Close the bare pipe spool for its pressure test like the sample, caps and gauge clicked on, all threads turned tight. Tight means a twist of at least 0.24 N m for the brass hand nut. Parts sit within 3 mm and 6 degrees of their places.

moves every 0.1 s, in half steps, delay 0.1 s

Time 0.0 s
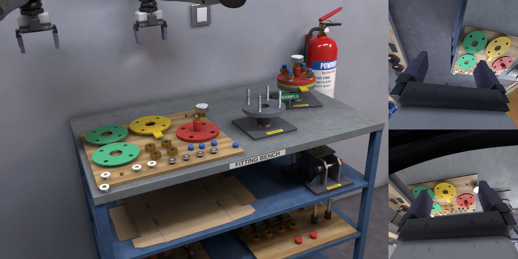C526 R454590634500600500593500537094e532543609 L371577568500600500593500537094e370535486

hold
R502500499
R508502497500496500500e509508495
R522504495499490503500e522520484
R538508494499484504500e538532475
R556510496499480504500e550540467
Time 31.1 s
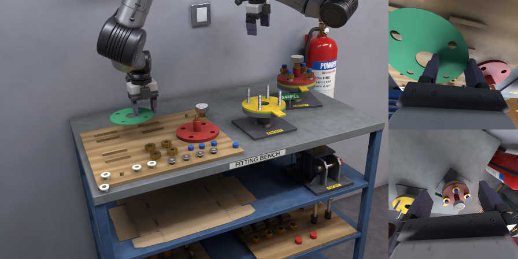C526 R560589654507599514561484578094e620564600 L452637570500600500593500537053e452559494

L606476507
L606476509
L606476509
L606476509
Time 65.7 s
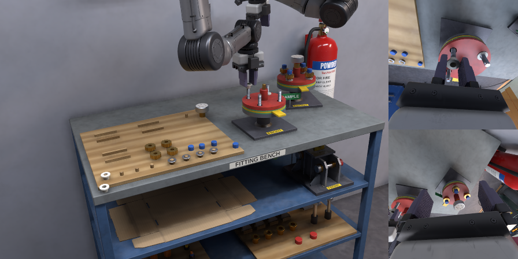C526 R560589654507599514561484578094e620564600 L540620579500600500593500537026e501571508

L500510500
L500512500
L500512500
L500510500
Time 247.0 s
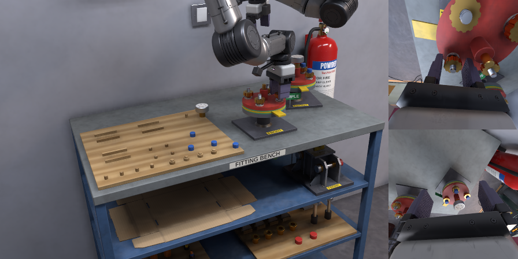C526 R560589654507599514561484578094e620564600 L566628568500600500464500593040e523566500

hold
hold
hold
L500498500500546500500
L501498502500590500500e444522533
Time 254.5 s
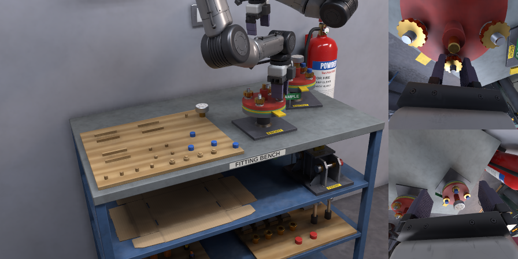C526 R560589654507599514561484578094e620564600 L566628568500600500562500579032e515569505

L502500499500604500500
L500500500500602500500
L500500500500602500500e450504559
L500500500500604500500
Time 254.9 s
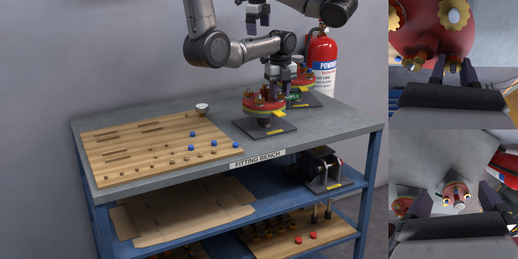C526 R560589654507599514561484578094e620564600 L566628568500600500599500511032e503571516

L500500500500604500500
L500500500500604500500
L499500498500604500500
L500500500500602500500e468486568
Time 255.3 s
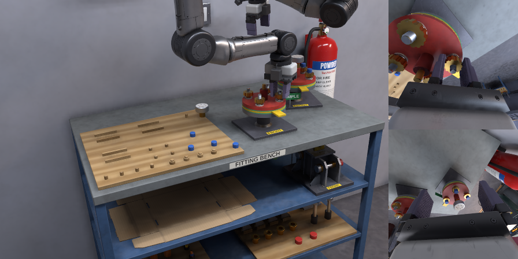C526 R560589654507599514561484578094e620564600 L566628568500600500578500437032e495571530

L500500500500604500500
L500500500500604500500
L500500500500604500500
L500500500500604500500
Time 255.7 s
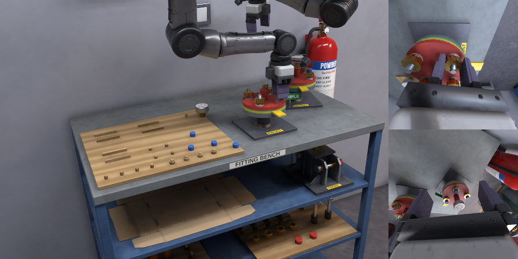C526 R560589654507599514561484578094e620564600 L566629568500600500511500401032e489568545

L500500500500604500500
L500500500500602500500e496468571
L500500500500602500500
L500500500500604500500
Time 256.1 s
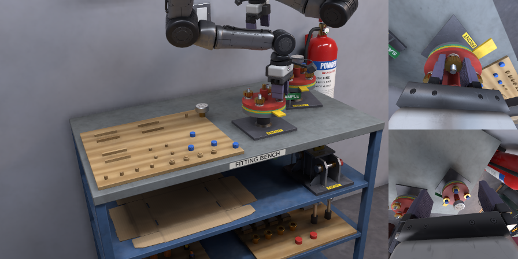C526 R560589654507599514561484578094e620564600 L566629568500600500438500422032e487562559

L500500500500604500500
L500500500500604500500e509474539
L500500500500596500510e501494510
L500500500500560500509e498504494
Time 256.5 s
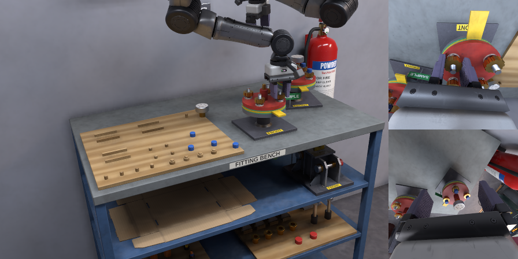C526 R560589654507599514561484578094e620564600 L566629568500600500401500489032e489555571

hold
L500500500500504500500
L500500500500500500500
hold
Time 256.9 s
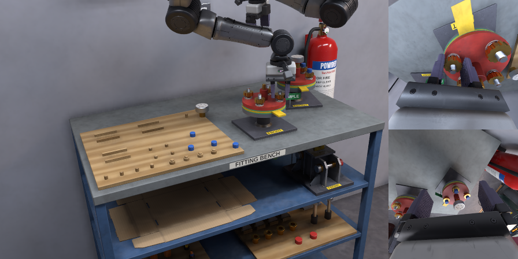C526 R560589654507599514561484578094e620564600 L566629568500600500401500516039e489555570

L501500502500492500500
L501500502500456500500
L500500500500418500500
L501500497500400500500
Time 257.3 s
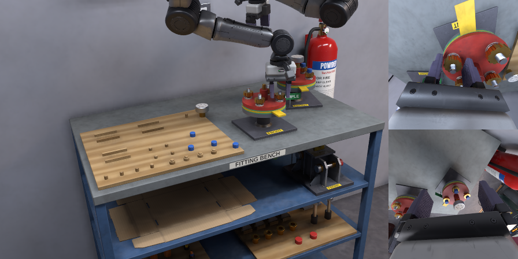C526 R560589654507599514561484578094e620564600 L566629568500600500400500502041e488557568

L502500499500396500500
L500500500500396500500
L500500500500396500500
L500500500502396499500
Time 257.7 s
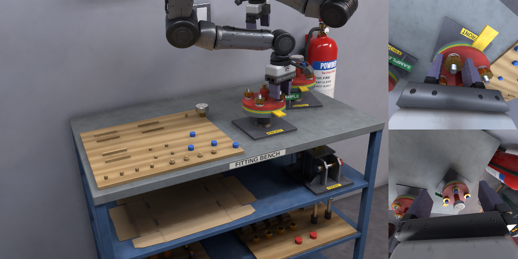C526 R560589654507599514561484578094e620564600 L566629568500600499427500432041e487564554

L500500500503398501500
L499500498501396502500
L500500500500396500500
L500500500500396500500
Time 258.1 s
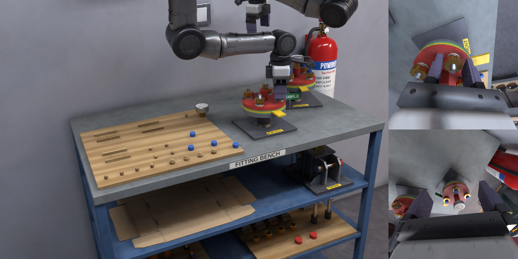C526 R560589654507599514561484578094e620564600 L566628568500600500497500400041e490569539

L500500500500398500500
L502500499500398500500e533506441
L500500500500396500500
L500500500500396500500
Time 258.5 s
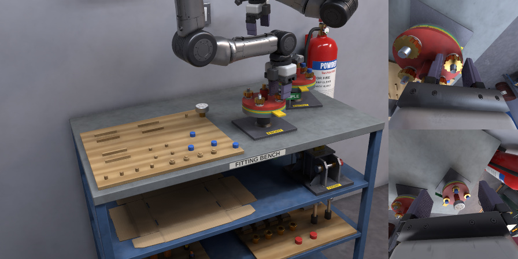C526 R560589654507599514561484578094e620564600 L566629568500600499568499427041e497572525

L502500499501396502500
L503500501501396502500
L501500502502396499500e547490451
L500500500502398499500
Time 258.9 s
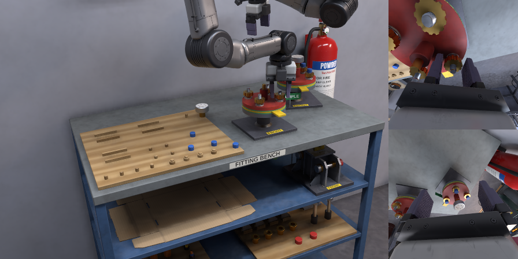C526 R560589654507599514561484578094e620564600 L566629568500600499600500497041e508571512

L500500500501398502500
L502500499500396500500
L500500500500396500500e553480468
L498500501500396500500e527490485
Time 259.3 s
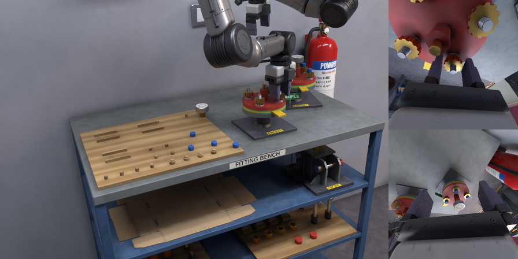C526 R560589654507599514561484578094e620564600 L566629568500600500573500568041e520567502

L500500500501404502500e511496494
L500500500501440502500
hold
hold
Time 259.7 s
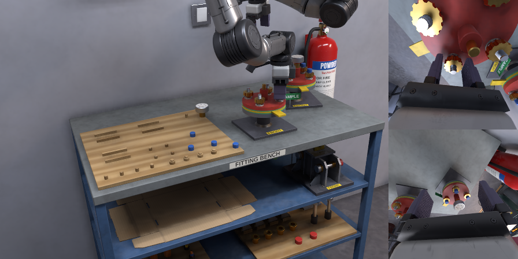C526 R560589654507599514561484578094e620564600 L566629568500600500517500599041e524565500

L500498500500500500479
hold
L500500500
hold
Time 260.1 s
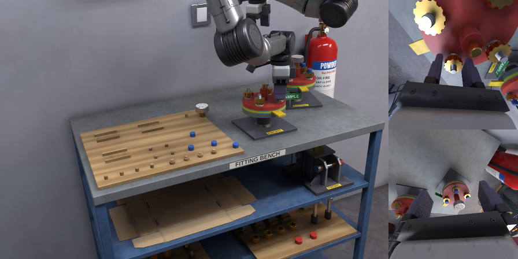C526 R560589654507599514561484578094e620564600 L566629568500600500515500599041e525565499

hold
hold
hold
hold
L500500500500544500500e468514517
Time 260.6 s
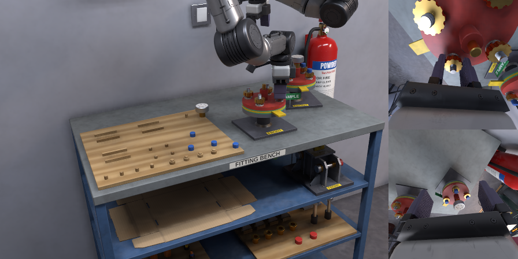C526 R560589654507599514561484578094e620564600 L566629568500600500515500599032e525565499

L500500500500588500500
L500500500500606500500
L500500500500606500500e437520546
L500500500500604500500
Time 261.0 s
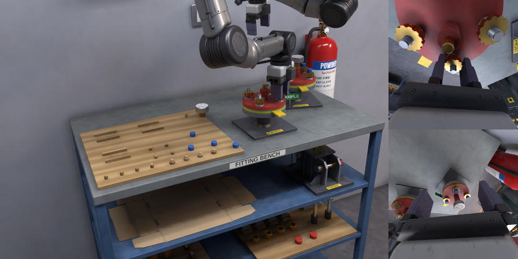C526 R560589654507599514561484578094e620564600 L566629568500600500570500571032e516569505

L500500500500604500500
L500500500500606500500
L500500500500604500500e449504561
L500500500500604500500
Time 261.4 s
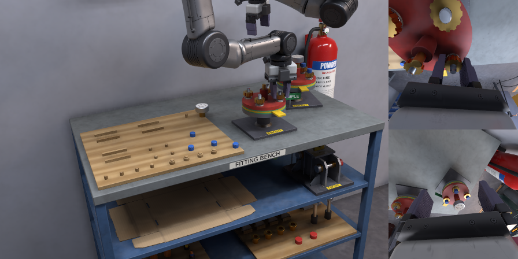C526 R560589654507599514561484578094e620564600 L566629568500600500600500500032e504572516

L500500500500604500500
L500500500500604500500
L500500500500606500500
L500500500500606500500e469486571
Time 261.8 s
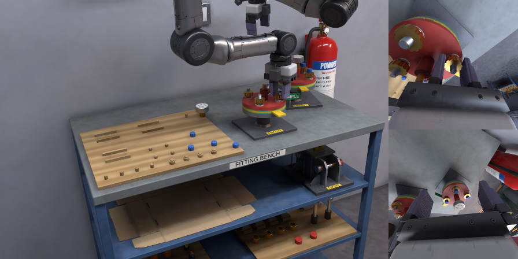C526 R560589654507599514561484578094e620564600 L566629568500600500570500429032e495571529

L500500500500604500500
L500500500500604500500
L500500500500604500500
L500500500500606500500
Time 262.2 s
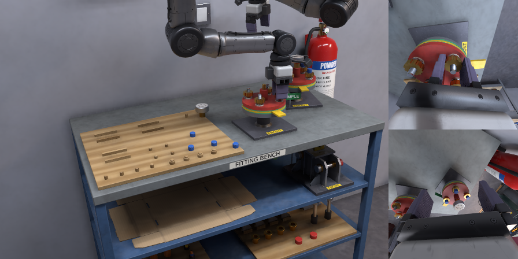C526 R560589654507599514561484578094e620564600 L566629568500600500499500400032e489568544

L500500500500604500500
L500500500500604500500e497468573
L500500500500602500500
L500500500500584500500
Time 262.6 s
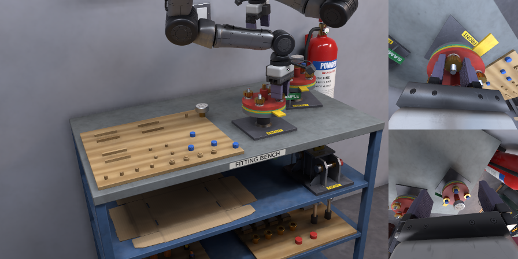C526 R560589654508599514561484578094e620564600 L566629568500600500428500430032e487562559

L500500500500564500500
L500500500500548500500
L500500500500536500500
L500500500500520500500
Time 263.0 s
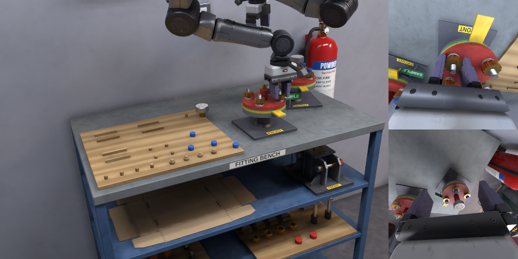C526 R560589654507599514561484578094e620564600 L566629568500600500406500465032e488557568

hold
hold
L500500500500504500510
L500500500500504500509
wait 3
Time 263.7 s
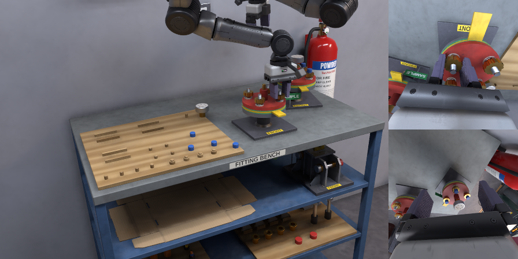C526 R560589654507599514561484578094e620564600 L566629568500600499404500473032e488556569

hold
L500498500
L500484500
L497468497500496500489
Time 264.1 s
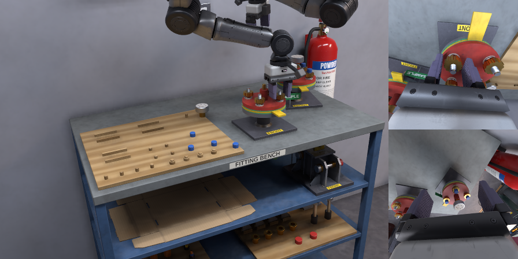C526 R560589654507599514561484578094e620564600 L566629568500600500403500474041e488556570

L488444489500466500500
L475430477500434500500
L458446463500414500500
L446470453500404500500
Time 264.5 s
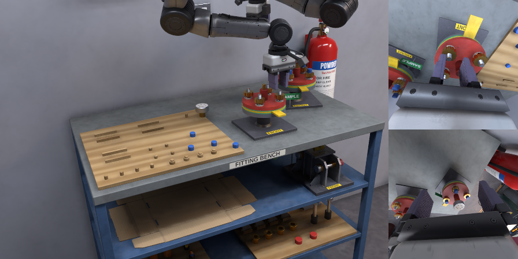C526 R560589654507599514561484578094e620564600 L563618565500600500413500451030e483556568

L443494449501400502500
L444508451501400502500
L447518454500400500500
L449524456500400500500
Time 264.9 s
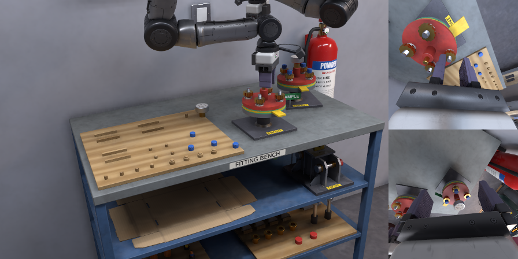C526 R560589654507599514561484578094e620564600 L553614557500600500459500409030e470564547

L454526456500402500500
L456528458500402500500e475504394
L455532460500400500500
L456536462500400500500
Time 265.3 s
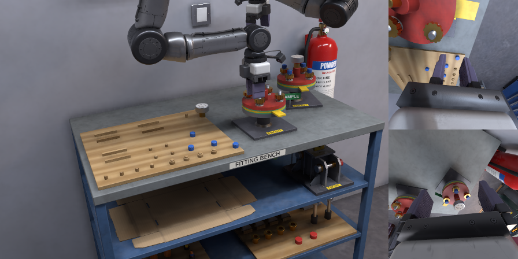C526 R560589654507599514561484578094e620564600 L541620546500600500541500409030e463567523

L458540461500402500500
L458546463500402500500e498488410
L460554467500402500500e505486420
L465562470501404502500e518488427
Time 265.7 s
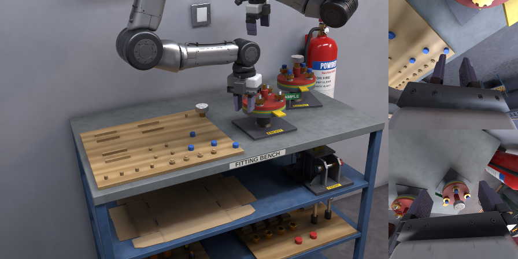C526 R560589654507599514561484578094e620564600 L531629538500600500592499462030e461565501

L472574473500408500500e530492439
L479580482500418500500e536498456
L489566491500448500500e531504479
L496542495500480500500e518506498
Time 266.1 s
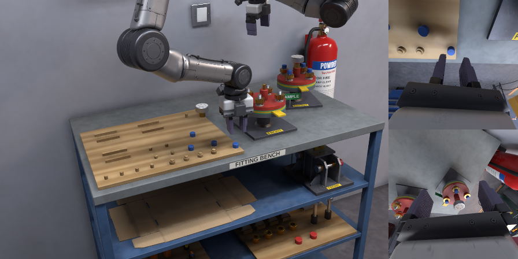C526 R560589654507599514561484578094e620564600 L525645532500600500596500529030e466563488

L498520501
hold
L500500500
hold
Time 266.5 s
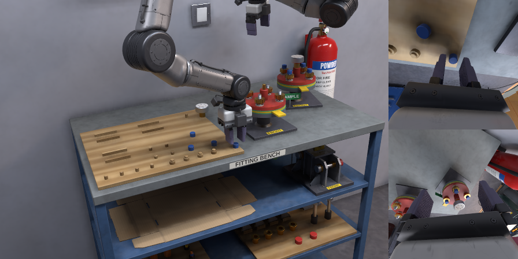C526 R560589654507599514561484578094e620564600 L524650532500600500593500537030e469564487

hold
L500512500
L500524500
L500524500
L500518500
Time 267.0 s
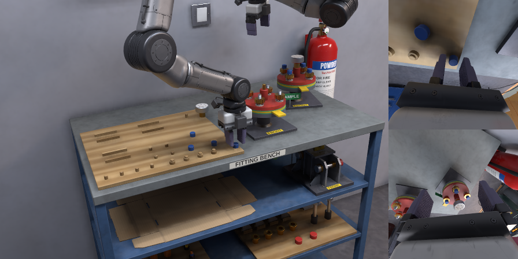C526 R560589654507599514561484578094e620564600 L524653532500600499593500537030e470564488

L500510500
hold
hold
L500500500500500500470
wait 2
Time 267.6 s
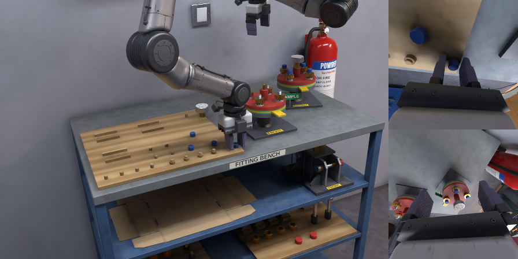C526 R560589654507599514561484578094e620564600 L524656532500600500593500537030e471565489

hold
hold
hold
hold
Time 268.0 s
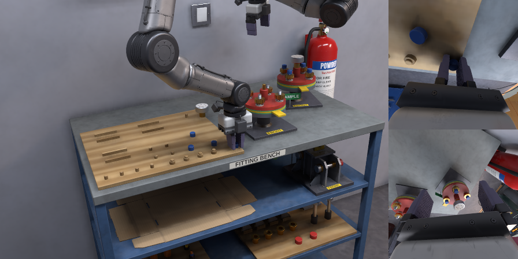C526 R560589654507599514561484578094e620564600 L524656532500600500593500537018e471565489

hold
L500484500
L501462504
L508436512
L516416524e489496497
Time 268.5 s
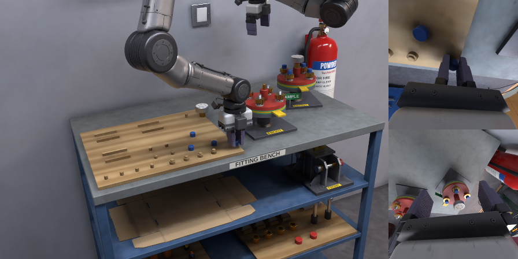C526 R560589654507599514561484578094e620564600 L524653532500600500593500537018e470564488

L526410540e499504511
L533414556e516512524
L544426568e532520538
L548434575e542524549
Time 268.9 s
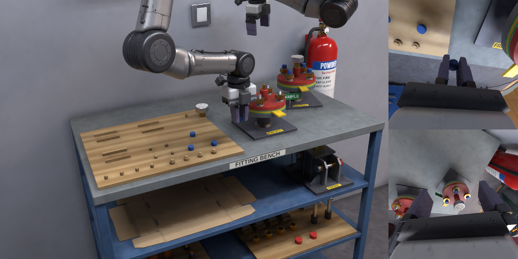C526 R560589654507599514561484578094e620564600 L529633540500600500593500537018e470564489

L549442578e551524557
L551448582e558524565
L553454584e559520571
L554460585e563516576
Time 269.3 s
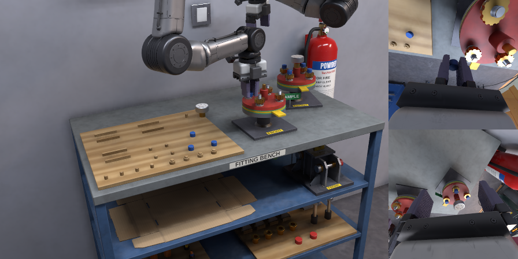C526 R560589654507599514561484578094e620564600 L540620557500600500593500537018e480570501

L554468587e564510578
L554478587e563504580
L552504582
L545530571
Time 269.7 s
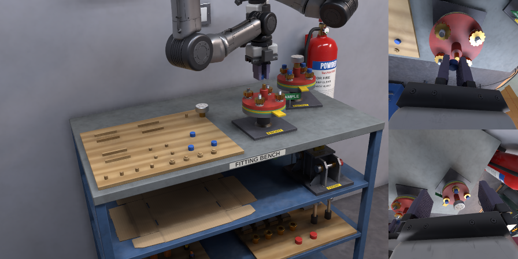C526 R560589654508599514561484578094e620564600 L552613576500600499593500537018e494572518

L527540542
L509538516502500499500
L500526500
L499512498
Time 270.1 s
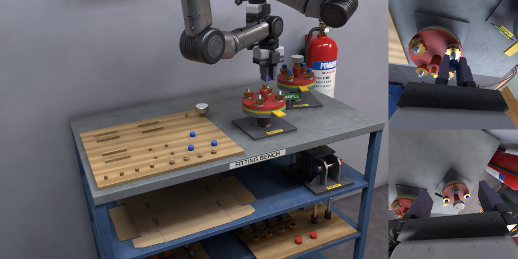C526 R560589654507599514561484578094e620564600 L559620586500600499593500537018e502571527

L500506500
hold
hold
hold
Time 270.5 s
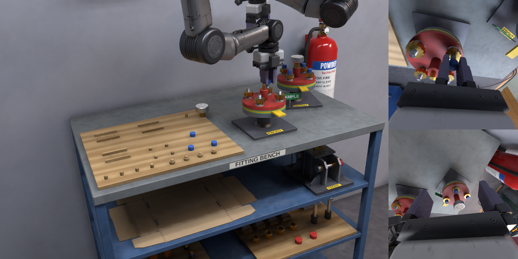C526 R560589654507599514561484578094e620564600 L559622586500600500593500537018e502571527

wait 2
L500502500
L500506500
L500508500
L500508500
L500510500
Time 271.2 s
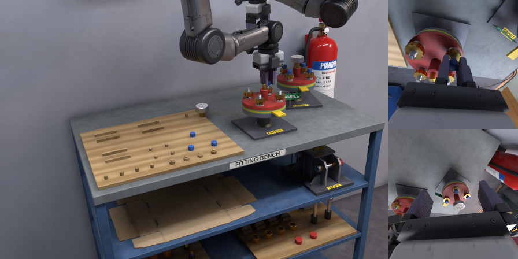C526 R560589654507599514561484578094e620564600 L559623586500600500593500537018e502571527

L500512500
L500512500
L500510500
L500514500
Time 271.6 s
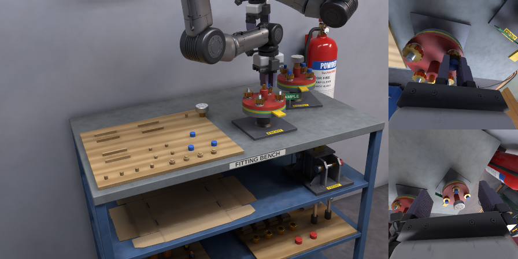C526 R560589654507599514561484578094e620564600 L559625586500600500593500537018e502571527

L497518499
L499520498
hold
L499518498
L499512498
L499508498
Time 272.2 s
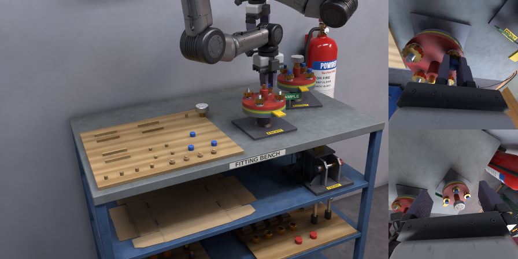C526 R560589654507599514561484578094e620564600 L559625586500600500593500537018e502571527

L499502498
L499498498
L499496498
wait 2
L500500500500500500500
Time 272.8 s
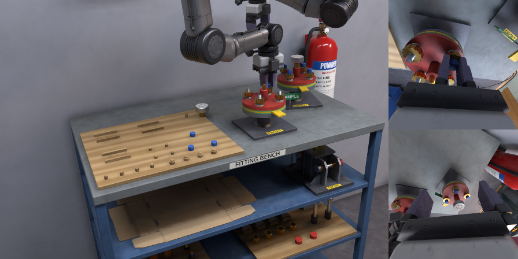C526 R560589654507599514561484578094e620564600 L559625586500600500593500537018e502571527

hold
hold
hold
L499500498500500500512
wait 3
